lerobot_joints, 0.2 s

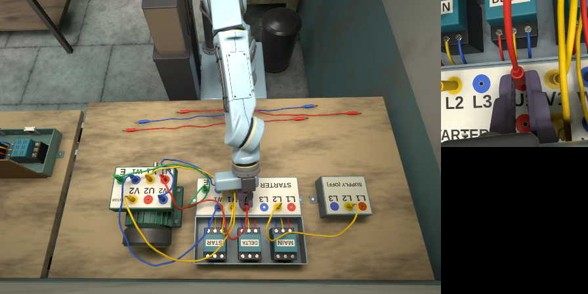R joints 110 22 25 97 -23 24 2, 57 -613 95, 5 -68 -73, -100 -9 1, 10. Torso joints 291. Base. Camera 13 -753 779, -3 40 -92, 100 -1 -4
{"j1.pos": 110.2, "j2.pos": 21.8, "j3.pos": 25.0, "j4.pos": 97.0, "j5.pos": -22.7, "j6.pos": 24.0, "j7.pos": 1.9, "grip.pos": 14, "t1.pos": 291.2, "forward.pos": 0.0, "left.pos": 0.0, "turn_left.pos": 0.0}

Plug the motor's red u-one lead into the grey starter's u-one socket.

{"j1.pos": 111.0, "j2.pos": 21.7, "j3.pos": 25.9, "j4.pos": 97.3, "j5.pos": -23.2, "j6.pos": 24.9, "j7.pos": 1.9, "grip.pos": 0, "t1.pos": 291.1, "forward.pos": 0.0, "left.pos": 0.0, "turn_left.pos": 0.0}
